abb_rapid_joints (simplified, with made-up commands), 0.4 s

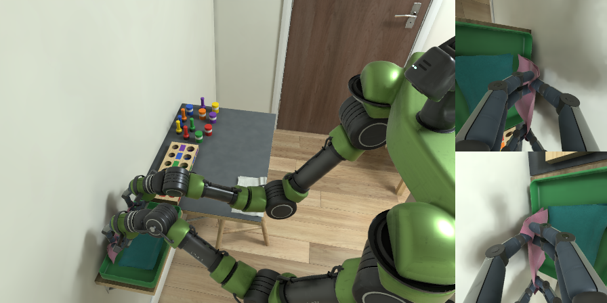R joints -14 26 89 -19 -47 -162, 767 -94 120, 50 0 -87, -87 1 -50, 0, tips 0 -5 146, 12 5 147, -12 4 147. L joints -19 28 86 -24 -47 -157, 767 46 120, 50 0 -87, 87 0 50, 0, tips 0 8 145, 12 -4 147, -12 -3 146. Torso joints 506. Base. Camera 318 540 1045, 13 -71 -69, -98 -18 0
T_ROB_R: MoveAbsJ [-14.0,26.4,88.8,-18.5,-47.2,-162.0], v10, fine, tool0;
T_ROB_R: g_MoveTo 0.0;
T_ROB_R: Set_thumb [0.0,-5.5,146.1];
T_ROB_R: Set_index [11.5,4.9,147.3];
T_ROB_R: Set_middle [-11.5,4.3,146.9];
T_ROB_L: MoveAbsJ [-18.8,28.4,85.5,-23.9,-47.2,-156.7], v10, fine, tool0;
T_ROB_L: g_MoveTo 0.0;
T_ROB_L: Set_thumb [0.0,7.6,145.2];
T_ROB_L: Set_index [11.5,-3.5,147.2];
T_ROB_L: Set_middle [-11.5,-2.7,145.7];
Set_torso [505.8];
Set_base [0.0,0.0,0.0];

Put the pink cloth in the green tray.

T_ROB_R: MoveAbsJ [-14.5,22.7,91.6,-18.9,-47.6,-161.3], v80, fine, tool0;
T_ROB_R: g_MoveTo 0.3;
T_ROB_R: Set_thumb [0.0,25.7,125.1];
T_ROB_R: Set_index [11.5,-21.2,132.1];
T_ROB_R: Set_middle [-11.5,-19.8,132.9];
T_ROB_L: MoveAbsJ [-19.5,24.8,88.2,-24.4,-47.9,-155.9], v80, fine, tool0;
T_ROB_L: Set_thumb [0.0,-21.8,126.5];
T_ROB_L: Set_index [11.5,21.6,132.6];
T_ROB_L: Set_middle [-11.5,17.9,133.0];
Set_base [0.0,-0.1,0.0];
